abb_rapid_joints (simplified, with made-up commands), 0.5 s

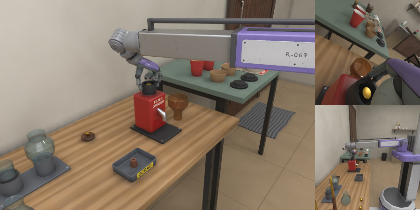R joints 0 87 278 -32 -106 118, 764 -103 206, 0 0 -100, -53 -85 0, 54, tips 16 13 122, 24 81 123, 7 82 123, -8 28 65, -17 31 56. Torso joints 705. Base. Camera 241 734 620, 45 -77 -46, -87 -49 -3
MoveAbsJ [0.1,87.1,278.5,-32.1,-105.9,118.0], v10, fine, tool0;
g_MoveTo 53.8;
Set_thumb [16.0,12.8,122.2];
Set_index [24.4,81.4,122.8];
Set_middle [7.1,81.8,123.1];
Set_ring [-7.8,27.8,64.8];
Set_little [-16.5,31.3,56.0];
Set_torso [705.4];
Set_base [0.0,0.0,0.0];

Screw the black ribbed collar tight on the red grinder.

MoveAbsJ [-0.2,87.1,271.7,-33.2,-104.1,114.5], v60, fine, tool0;
g_MoveTo 60.4;
Set_thumb [15.6,8.6,122.3];
Set_index [24.4,85.9,122.7];
Set_middle [7.1,86.1,123.2];
Set_ring [-7.8,27.8,65.4];
Set_little [-15.9,31.1,57.1];
